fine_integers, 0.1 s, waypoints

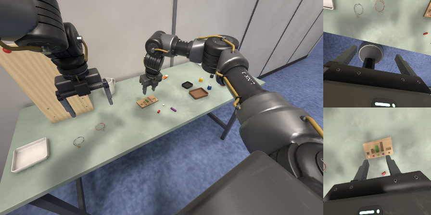R 693 -300 914, 31 4 -95, 10 -99 -1, 50. L 527 -11 1053, 0 0 -100, 0 -100 0, 110. Camera 121 -43 1356, 63 -38 -68, -51 -86 0
69301,-30020,91353,-30745,-1591,-4983,4959,52680,-1097,105281,-31415,20,0,11000

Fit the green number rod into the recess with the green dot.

68992,-30012,91556,-30763,-1589,-4908,4960,52735,-1123,105212,-31417,23,6,11000
